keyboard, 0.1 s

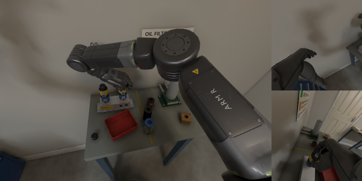R -57 367 400, 10 96 25, 99 -9 -7, 32, tips 15 24 124, 24 70 125, 6 71 125, -10 43 56, -22 42 51. L -447 120 243, 0 100 0, 21 0 -98, 96, tips 15 12 123, 21 -106 124, 4 -106 125, -13 -107 122, -28 -104 102. Base. Head -12 38. Camera 1308, 2 70 71, 100 -3 0

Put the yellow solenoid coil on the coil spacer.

R> thumb 0 -3 1 index 0 2 0 middle 0 2 0
